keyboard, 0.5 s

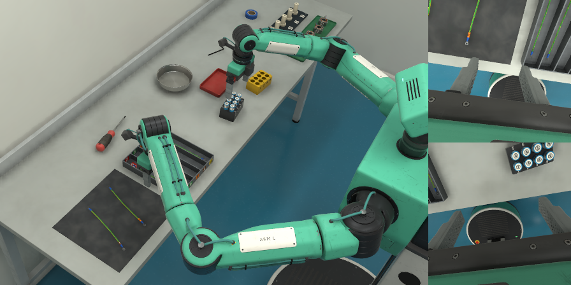R 191 1152 1361, 0 100 0, 54 0 84, 110. L -72 1209 977, 0 100 1, 54 -1 84, 60. Camera 1364, 7 73 68, 100 -9 0

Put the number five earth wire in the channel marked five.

R> s1 L> a2 r7 s19
